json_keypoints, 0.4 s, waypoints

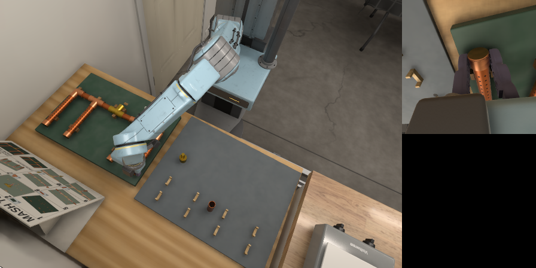R 681 -28 40, 9 -2 -100, -1 -100 2, 26. Base. Camera 873 254 883, -45 -17 -88, -46 89 7
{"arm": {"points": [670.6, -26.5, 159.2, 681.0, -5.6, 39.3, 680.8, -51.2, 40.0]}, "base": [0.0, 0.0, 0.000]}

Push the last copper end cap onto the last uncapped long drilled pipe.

{"arm": {"points": [670.5, -26.6, 159.1, 681.0, -0.1, 39.2, 680.6, -56.8, 40.0]}}
